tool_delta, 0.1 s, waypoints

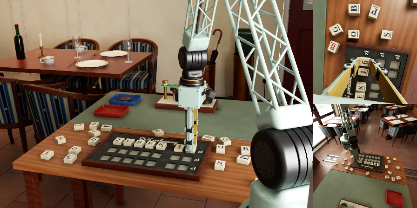R 121 638 1365, -1 100 1, -29 1 -96, 43. Base. Camera 690, -1 33 94, 100 2 0

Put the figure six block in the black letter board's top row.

R500500505500500500491 B501500500
